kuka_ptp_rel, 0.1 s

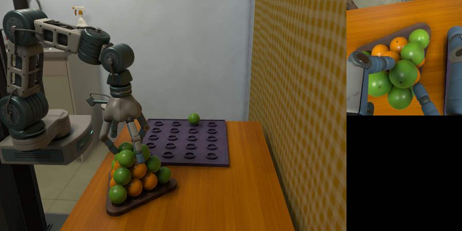R joints 87 -75 9 104 0 67 -50, 411 -245 139, 0 0 -100, 80 60 0, 51, tips 0 -35 157, 99 0 155, 0 35 157, -99 0 155. Torso joints 464. Base. Camera 650 -1096 580, -10 92 -37, 99 10 -3

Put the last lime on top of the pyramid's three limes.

GRIP(57.4)
SET_index({index_x 5.8, index_y 0.0, index_z -4.4})
SET_ring({ring_x -3.8, ring_y 0.0, ring_z -2.4})
